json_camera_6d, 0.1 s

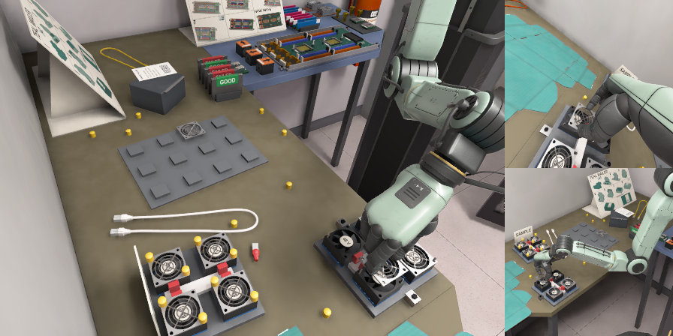R 224 155 586, -4 74 67, -86 31 -40, 23, tips 19 26 149, 20 83 150, 8 54 76, -13 51 68. Base. Camera 594, 5 -72 -69
{"arm": {"position": [0.224, 0.155, 0.586], "rotation": [0.504, 0.597, -0.624, -0.862, 0.312, -0.399], "gripper": 0.023, "thumb": [0.019, 0.026, 0.149], "index": [0.020, 0.083, 0.150], "middle": [0.008, 0.054, 0.076], "ring": [-0.013, 0.051, 0.068]}, "base": [0.000, 0.000, 0.000]}

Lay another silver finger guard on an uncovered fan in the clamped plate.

{"arm": {"position": [0.227, 0.166, 0.589], "rotation": [0.512, 0.585, -0.629, -0.858, 0.315, -0.406], "gripper": 0.008, "thumb": [0.020, 0.036, 0.148], "index": [0.021, 0.074, 0.148], "middle": [0.008, 0.054, 0.076], "ring": [-0.013, 0.050, 0.068]}, "base": [0.000, 0.000, 0.000]}
